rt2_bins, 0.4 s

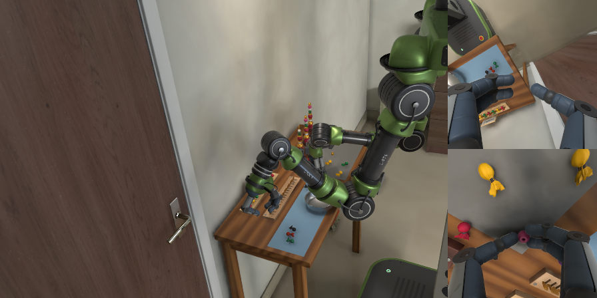R 484 -84 804, 0 0 -100, -71 70 0, 10, tips 0 -14 129, 12 13 130, -12 13 130. L 424 489 1030, -1 0 -100, 51 86 -1, 24, tips 0 21 130, 12 -20 131, -12 -20 131. Base. Camera -116 1335 1880, 52 -68 -51, -83 -53 -15

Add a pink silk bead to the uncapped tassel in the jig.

0 146 114 187 128 128 132 241 128 128 128 128 128 128 128 128 128 128 128 128 128 128 128 206 128 128 128 128 128 128 128 128 128 128 128 128
